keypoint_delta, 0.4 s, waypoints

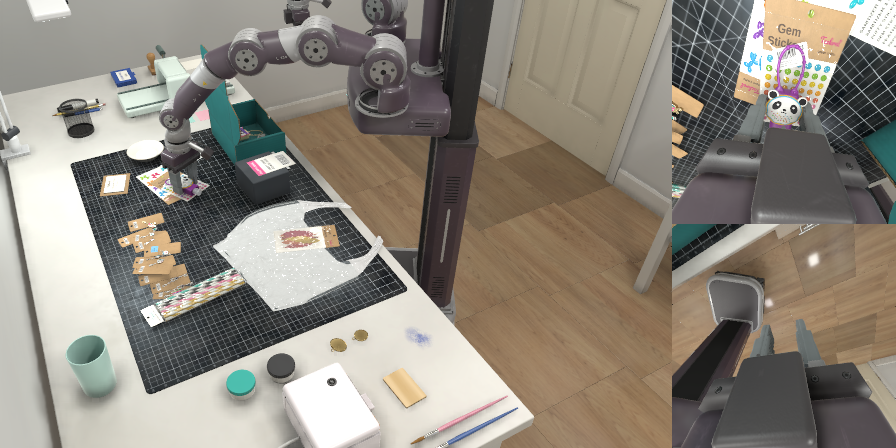R -116 795 1857, 1 100 0, -26 1 96, 34. L -422 987 1362, -4 100 3, 56 0 83, 48. Base. Camera 1011, 0 64 77, 100 0 0

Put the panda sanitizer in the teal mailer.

R500500500 L504476498494500493504500508 B500500500
